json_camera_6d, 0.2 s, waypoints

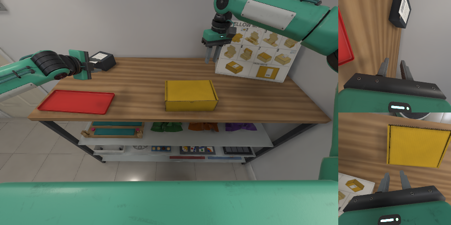R 194 -245 565, 0 61 79, -96 22 -17, 30. L -347 -231 591, 19 -36 91, 12 -91 -39, 34. Base. Head 0 52. Camera 1357, 0 -61 -79
{"right": {"position": [0.194, -0.245, 0.565], "rotation": [0.275, 0.759, -0.590, -0.961, 0.217, -0.168], "gripper": 0.030}, "left": {"position": [-0.347, -0.231, 0.591], "rotation": [-0.975, -0.180, 0.129, 0.117, -0.914, -0.389], "gripper": 0.034}, "base": [0.000, 0.000, 0.000], "head": [-0.006, 0.907]}

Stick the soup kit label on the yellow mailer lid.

{"right": {"position": [0.195, -0.245, 0.565], "rotation": [0.285, 0.759, -0.586, -0.959, 0.224, -0.176], "gripper": 0.030}, "left": {"position": [-0.450, -0.274, 0.639], "rotation": [-0.960, -0.226, 0.165, 0.146, -0.907, -0.394], "gripper": 0.034}, "base": [0.000, 0.000, 0.000], "head": [-0.021, 0.904]}
